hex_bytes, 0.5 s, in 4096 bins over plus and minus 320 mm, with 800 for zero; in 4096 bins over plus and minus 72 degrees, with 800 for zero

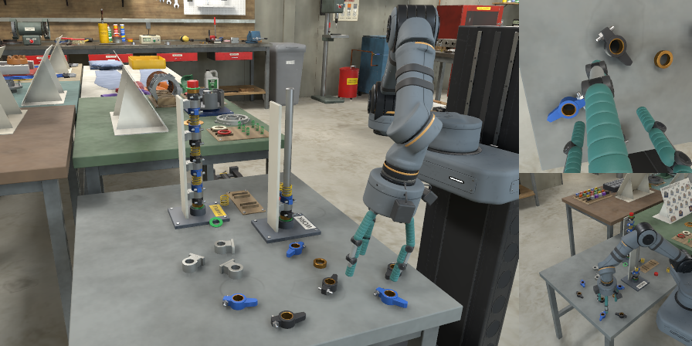R 228 474 774, -15 98 9, -87 -17 45, 90. Base. Camera 529, 0 34 94, 100 -1 0

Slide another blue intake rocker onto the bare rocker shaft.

8807717AE872749D824B2800800800
